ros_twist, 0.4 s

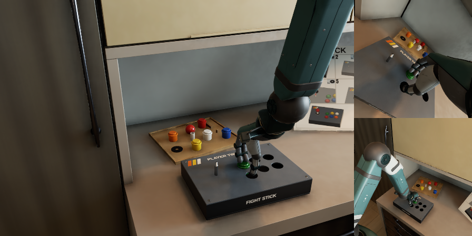R 508 -167 77, 1 0 -100, 92 -38 1, 41, tips 15 19 125, 24 74 125, 6 74 125. Camera 78 362 519, 73 -53 -42, -60 -80 -4

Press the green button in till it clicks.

twist: {linear: {x: -0.002, y: 0.000, z: -0.034}, angular: {x: 0.00, y: 0.00, z: 0.00}}
gripper: {position: 0.041}
thumb: {thumb_x: 0.000, thumb_y: 0.000, thumb_z: 0.000}
index: {index_x: 0.000, index_y: 0.000, index_z: 0.000}
middle: {middle_x: 0.003, middle_y: 0.000, middle_z: 0.000}
